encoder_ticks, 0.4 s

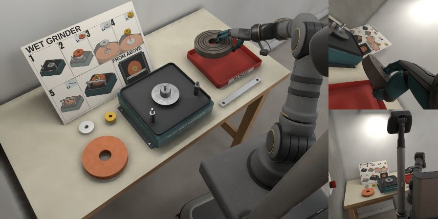R joints 31 31 -3 98 75 66 -122, 528 -105 137, 29 31 -90, 64 64 43, 41, tips 14 16 103, 19 70 105, 6 70 105. Torso joints 503. Base. Camera -126 464 881, 52 -25 -81, -42 -91 2
2404,2401,2009,3161,2899,2803,658,41,14,16,103,19,70,105,6,70,105,503,0,0,2048

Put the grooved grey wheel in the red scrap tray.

2434,2422,1997,3163,2981,2727,651,26,16,45,95,19,52,103,5,50,99,503,0,0,2048
